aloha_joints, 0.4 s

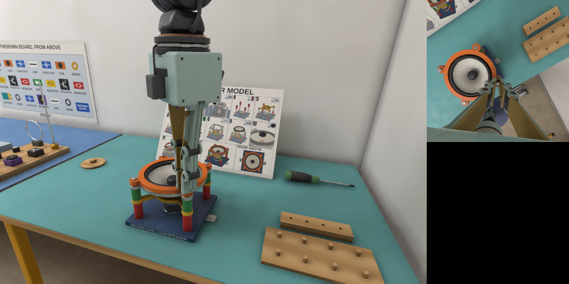R joints 42 23 124 0 33 -3, 470 -396 136, 0 0 -100, -63 -78 0, 10. Torso joints 19. Camera 96 -565 375, 89 27 -36, 30 -95 2
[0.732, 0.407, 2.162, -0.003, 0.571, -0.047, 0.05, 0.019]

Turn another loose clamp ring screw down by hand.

[0.731, 0.405, 2.163, -0.004, 0.575, 0.609, 0.04, 0.019]
